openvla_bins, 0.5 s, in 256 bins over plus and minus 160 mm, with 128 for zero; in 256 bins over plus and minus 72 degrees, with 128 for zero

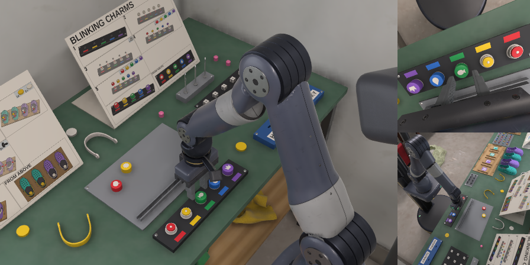R -4 146 1289, 1 71 71, -67 53 -52, 37. Base. Camera 1874, 0 -70 -71

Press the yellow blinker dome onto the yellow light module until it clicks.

52 97 154 128 129 130 87 128 128 128
